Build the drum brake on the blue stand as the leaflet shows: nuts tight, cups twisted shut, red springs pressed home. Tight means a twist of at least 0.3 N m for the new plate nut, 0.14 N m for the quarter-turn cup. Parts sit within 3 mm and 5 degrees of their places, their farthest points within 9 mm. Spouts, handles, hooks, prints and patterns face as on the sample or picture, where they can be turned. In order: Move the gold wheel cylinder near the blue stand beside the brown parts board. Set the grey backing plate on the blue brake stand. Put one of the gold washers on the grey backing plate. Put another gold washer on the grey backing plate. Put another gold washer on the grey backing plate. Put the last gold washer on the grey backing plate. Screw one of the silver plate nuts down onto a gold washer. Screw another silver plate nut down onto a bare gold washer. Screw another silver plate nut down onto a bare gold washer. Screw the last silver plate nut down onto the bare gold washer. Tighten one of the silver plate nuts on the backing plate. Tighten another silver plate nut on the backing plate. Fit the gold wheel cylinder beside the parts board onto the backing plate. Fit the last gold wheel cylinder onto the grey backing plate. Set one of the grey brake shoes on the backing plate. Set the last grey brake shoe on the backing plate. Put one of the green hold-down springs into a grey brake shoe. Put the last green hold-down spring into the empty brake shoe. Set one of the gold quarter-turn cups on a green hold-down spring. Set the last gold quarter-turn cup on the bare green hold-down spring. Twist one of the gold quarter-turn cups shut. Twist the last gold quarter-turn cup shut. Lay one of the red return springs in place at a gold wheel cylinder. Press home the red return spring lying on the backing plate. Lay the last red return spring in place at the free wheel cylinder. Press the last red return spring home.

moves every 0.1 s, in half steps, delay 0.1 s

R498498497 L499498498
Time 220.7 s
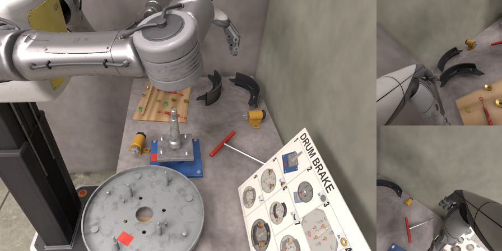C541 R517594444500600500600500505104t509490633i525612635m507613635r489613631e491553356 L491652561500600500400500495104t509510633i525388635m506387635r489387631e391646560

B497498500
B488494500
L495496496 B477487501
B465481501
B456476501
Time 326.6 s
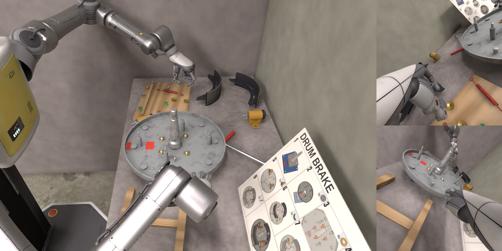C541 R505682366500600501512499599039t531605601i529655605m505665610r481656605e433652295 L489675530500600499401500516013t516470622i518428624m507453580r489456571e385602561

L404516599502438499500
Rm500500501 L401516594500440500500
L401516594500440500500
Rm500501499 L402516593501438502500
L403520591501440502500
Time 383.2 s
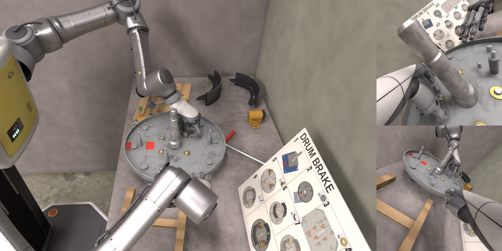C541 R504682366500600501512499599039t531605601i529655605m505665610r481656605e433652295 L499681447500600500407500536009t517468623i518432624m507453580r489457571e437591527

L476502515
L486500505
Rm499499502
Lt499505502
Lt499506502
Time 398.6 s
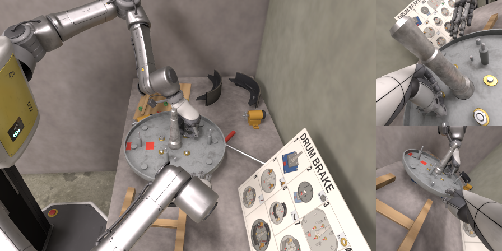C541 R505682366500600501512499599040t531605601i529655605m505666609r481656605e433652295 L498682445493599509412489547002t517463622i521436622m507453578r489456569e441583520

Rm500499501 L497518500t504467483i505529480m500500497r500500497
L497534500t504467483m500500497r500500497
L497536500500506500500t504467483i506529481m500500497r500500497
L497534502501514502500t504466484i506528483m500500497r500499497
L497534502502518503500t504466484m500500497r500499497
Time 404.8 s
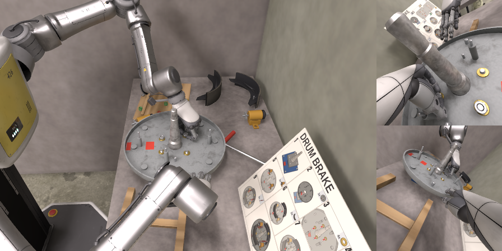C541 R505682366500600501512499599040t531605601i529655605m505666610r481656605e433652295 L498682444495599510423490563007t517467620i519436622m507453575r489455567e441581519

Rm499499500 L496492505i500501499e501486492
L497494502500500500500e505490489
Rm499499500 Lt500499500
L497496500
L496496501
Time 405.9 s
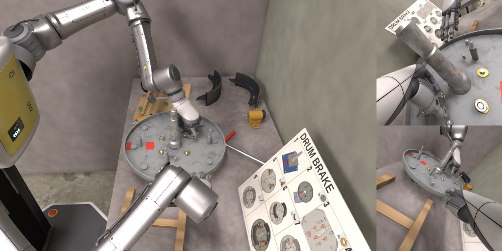C541 R505682366500600501512499599039t531605601i529655605m505666610r481656605e433652295 L498681445495599511423489563006t517466620i519435621m507453575r489456567e441579519

Rm500501499 L496498501500498500500t499503502i499497502m499500505r500501504
Rm500500501 L496500501500482500500i499495503m500501504
Rm500499501 L497500502500468500500t500502502i499496502m500500504
Rm500501499 L498502501500474500500i500499501m500499501
Rm500501499 L500504500t500494499i501507498m500499499r500499499
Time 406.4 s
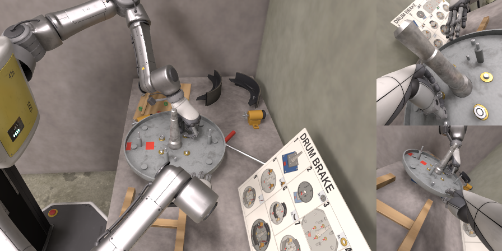C541 R505682366500600501512499599040t531605601i529655605m505667609r481656605e433652295 L497681445493599510414489550010t517468622i518431624m507453580r489457571e441582519

Rm500499501 Lt500498500i500501500m500499500r500500501
Rm499500500 Lt501496500i500503500m500500501r500500501
Lt501493498i501506498m499500500r499500500
Rm500499501 Lt502480492i504519490m500500497r500500497
Rm501500500 Lt503470485i506529481
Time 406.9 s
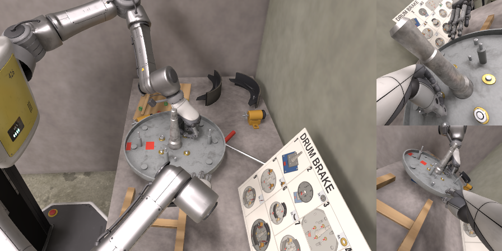C541 R505682366500600501512499599040t531605601i529655605m504667609r481656605e433652295 L498682445493599510414489550003t517464622i521436623m507453579r489457570e441582519

Rm500499500 L497504500t504469484i504529480m500500497r500500497
Rm500499501 L497520500t504467483i502530479m500500497r500500497
L498534501t504467483i505529480m500500497r500500497
L498536504500504500500t504467484m500500497r500500497
L496534505501508502500t504466483i506528482m500500497r500499497
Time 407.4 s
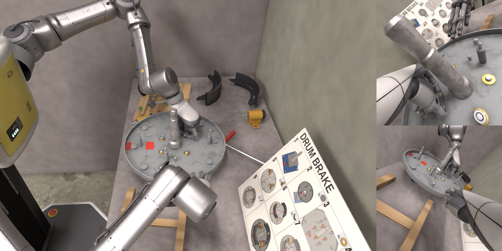C541 R504682366501600501512499599039t531605601i529655605m505666610r481656605e433652295 L498682444495599510414491551004t517465621i519437621m507453574r489457565e442584520

L496532505500510503500t504466484i506528483m500500497r500499497
L496532505500512503500t504466484m500500497r500499497
L496532505502512503500t504466485m500500497
L496532505502512503500t504466485m500499497r500499498
L496532505502512503500t504466485r500498499
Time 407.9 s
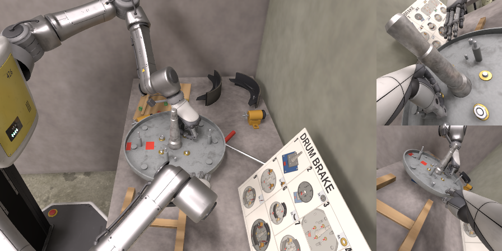C541 R504682366500600501512499599039t531605601i529655605m505666610r481656605e433652295 L498683444496599510419491558005t517466621i519437620m507452569r489455561e442583519

L496532505501514502500t504465485m500499499
Lt504465485
Lt504465485
Lt504465485
Lt504465485
Lt504465485
Lt504465485
Lt504465485
Lt504465485
L497528507t503473490i505522489
L497512507t501491498i502508497
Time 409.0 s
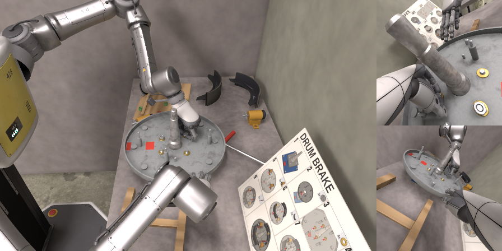C541 R504682366500600501512499599039t531605601i529655605m505666610r481656605e433652295 L498683444496599510422491562006t517466621i519437620m507451568r489453561e442582519

L497496507t500501500i500500501e500480493
L497492507i500499500
hold
hold
L496496501
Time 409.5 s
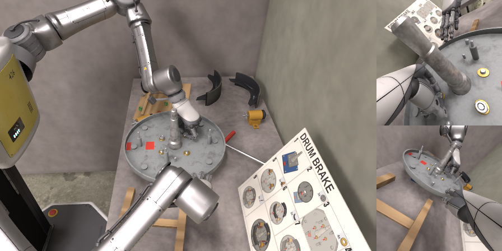C541 R505682366500600501512499599040t531605601i529655605m505667609r481656605e433652295 L498682445495599511423490563008t517467621i519435621m507451568r489453561e441579519

Rm500499501 L497494500i500502499
L497494500t500499500i500503499
hold
Li500503499
hold
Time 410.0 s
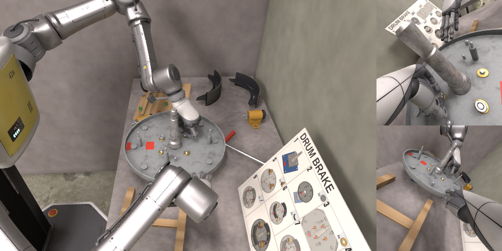C541 R505682366500600501512499599039t531605601i529655605m505666610r481656605e433652295 L498681445495599511423490563007t517467621i519436621m507451568r489453561e441579518

hold
L497500502500482500500t500499500i500504498
Rm500499501 L497500502500468500500t499501501i499497502m500502513r500503511
L497502502500474500500t499502501
L498506501500488500500t500498500i500501501m500500508r500502507
Lt500496499m500499500r500499500
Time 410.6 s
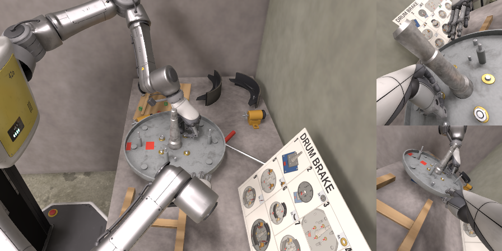C541 R505682366500600501512499599039t531605601i529655605m505666610r481656605e433652295 L498682445493599510414489550006t517466621i519434623m507453579r489457571e441582519

Lt500495499i501505498m500499498r500500498
Lt500495499i501505498m500500498r500500498
Rm500499501 L496502501t500495499i501506498m500500498r500500498
L496518501t500494499
L497534500t500493499i501507498m500500499
L496534501500504500500t501492498m500500499r500500499
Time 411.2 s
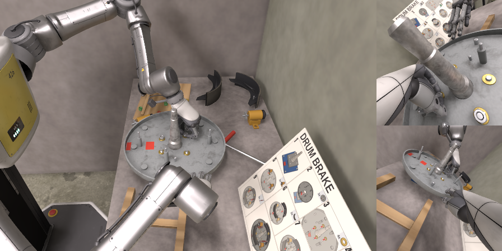C541 R504682366500600501512499599039t531605601i529655605m505665610r481656605e433652295 L498683444494599509414490550005t517466621i519437620m507453576r489456567e442584519

L494532502501510502500t501490498i501506499
L495532504500512503500t501489498i501507499m500500499
L495530504500512503500t501488498
Rm500501500 L494530505501512502500t501487499i501508500m500500499r500499499
L494530505501512502500t501486498i501508499
